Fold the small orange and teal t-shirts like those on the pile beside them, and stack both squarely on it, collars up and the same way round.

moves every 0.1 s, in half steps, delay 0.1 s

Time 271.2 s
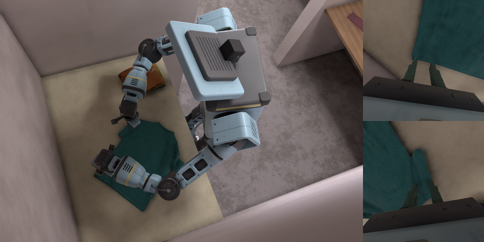C568 R476909403500600498428501570029e498840476 L447896337487599497585510448032e526837310

R500516500502476501500
R500516500504478501500
R500510500502486501500
hold
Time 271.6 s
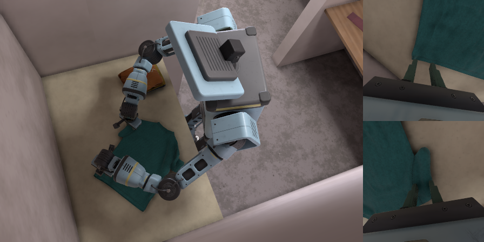C568 R476912403500600500418500558029e498840475 L447896337487599497585510448032e526837310

hold
hold
R497504501
R497506503500502500500
R497508503
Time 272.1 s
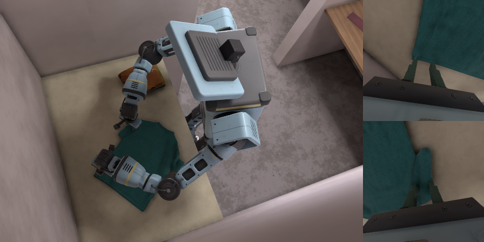C568 R476913403500600500417500556029e498840475 L447896337487599497585510448032e526837310

R497508503
R499506502500500500497
hold
hold
